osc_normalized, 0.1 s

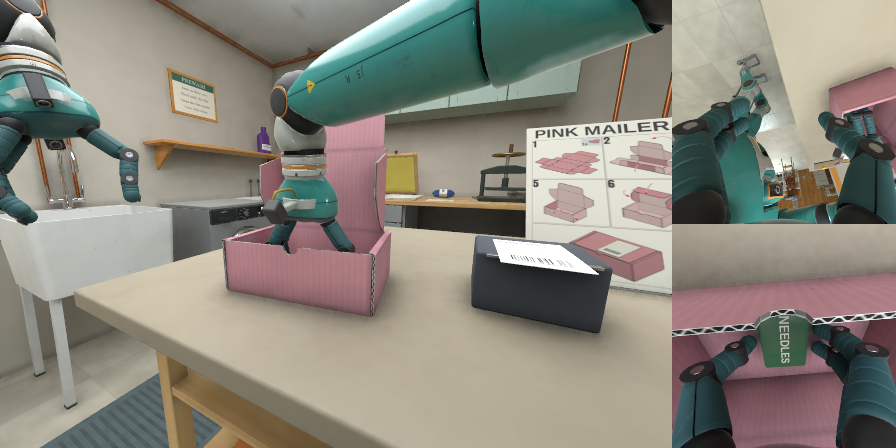R 492 229 21, 14 5 -99, -8 100 4, 62, tips 0 -40 145, 12 39 147, -12 39 147. L 320 445 139, 1 -42 -91, 94 -30 14, 77, tips 0 48 145, 12 -46 147, -12 -47 146. Base. Head 26 10. Camera 186 40 160, 89 43 -17, 43 -90 0

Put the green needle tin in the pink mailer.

[0.000, 0.000, 0.000, 0.000, 0.000, 0.000, -0.05, 0.000, 0.000, 0.000, 0.000, 0.000, 0.000, 0.000, 0.000, 0.000, 0.000, 0.000, 0.000, 0.000, 0.000, 0.000, -0.23, 0.000, 0.000, 0.000, 0.000, 0.000, 0.000, 0.000, 0.000, 0.000, 0.000, 0.000, 0.000, 0.000, 0.000]
